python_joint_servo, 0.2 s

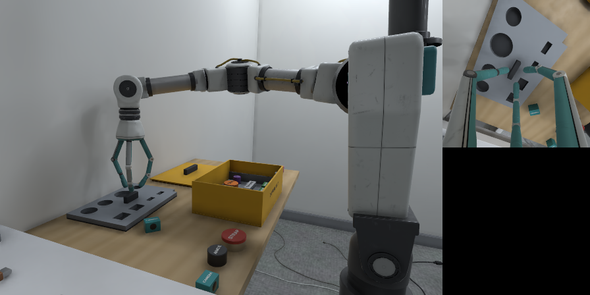R joints 102 22 -105 65 -79 81 35, 662 -63 66, 0 0 -100, -100 -10 0, 38, tips 0 -26 199, 22 13 199, -22 13 199. Torso joints 285. Base. Camera 79 539 343, 42 -89 -19, -90 -43 2
arm.servo_j([1.781, 0.386, -1.840, 1.127, -1.374, 1.416, 0.614])
arm.gripper.move(0.038)
arm.move_thumb(0.000, -0.026, 0.199)
arm.move_index(0.022, 0.013, 0.199)
arm.move_middle(-0.022, 0.013, 0.199)
torso.move(0.285)
base.move(0.000, 0.000, 0.000)

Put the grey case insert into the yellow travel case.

arm.servo_j([1.770, 0.379, -1.846, 1.126, -1.385, 1.404, 0.611])
arm.gripper.move(0.039)
arm.move_thumb(0.000, -0.025, 0.199)
arm.move_index(0.022, 0.012, 0.199)
arm.move_middle(-0.022, 0.012, 0.199)
